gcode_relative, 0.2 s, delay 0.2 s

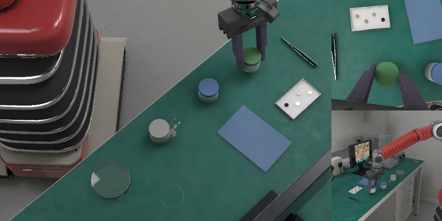R 229 688 51, 24 13 -96, 50 -86 0, 48. Camera 925 575 1209, -43 -7 -90, -6 100 -5

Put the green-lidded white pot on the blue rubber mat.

G91 G1 X46.4 Y3.2 Z1.7 A0.0 B0.0 C0.0 S42.6
